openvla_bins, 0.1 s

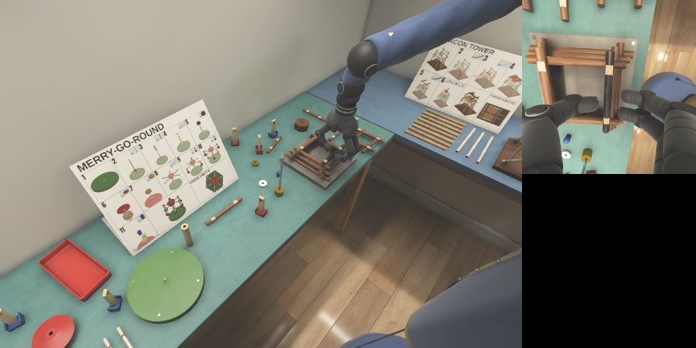R 259 -74 1049, -2 69 72, 72 51 -47, 31, tips 0 -27 158, 15 26 160, -15 26 160. Base. Camera 783, 1 -69 -72

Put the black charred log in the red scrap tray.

128 131 132 128 128 128 41 128 132 128 128 124 128 128 124 128 128 128 128
